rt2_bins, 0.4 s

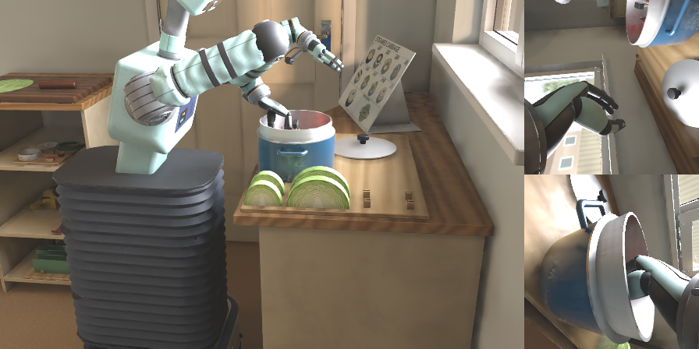R 389 3 101, 2 -38 -93, 100 4 0, 0, tips 12 34 105, 17 46 105, 4 45 105. L 540 260 244, 77 0 -64, -22 94 -25, 20, tips 13 -23 104, 17 -56 106, 3 -56 106. Base. Camera 578 -1464 589, -15 92 -37, 99 15 -3

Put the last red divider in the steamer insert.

0 129 128 127 128 128 128 252 128 119 131 128 135 130 128 132 130 128 128 128 128 128 128 192 128 128 128 128 128 128 128 128 128 128 128 128
